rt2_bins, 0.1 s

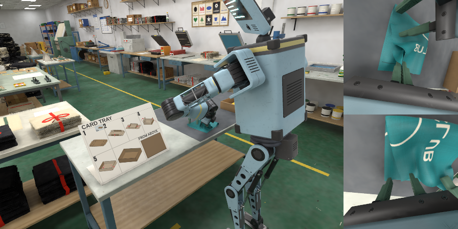R 414 119 833, -15 23 -96, -87 -49 2, 45. L 309 92 842, 40 -36 -84, 11 -89 43, 2. Base. Camera -525 1073 1474, 71 -58 -40, -64 -76 -5

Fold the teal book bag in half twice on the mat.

0 128 128 124 128 128 127 150 128 128 128 128 128 128 255 128 128 128
